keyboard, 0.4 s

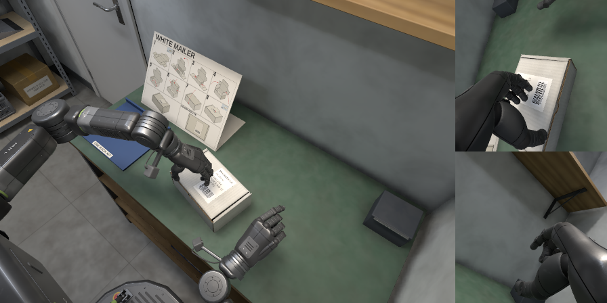R 125 697 296, 66 44 61, 32 -90 30, 40, tips 15 9 125, 15 84 125, 6 44 75, -10 40 66, -21 39 59. L -109 719 427, -15 99 2, -99 -16 3, 65, tips 15 -10 124, 22 -97 125, 4 -84 125, -12 -85 122, -28 -87 109. Base. Camera 862, 0 81 59, 100 0 0

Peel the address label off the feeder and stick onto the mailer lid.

R> a1 r1 L> a59 r31 w74 x5 index 0 6 -1
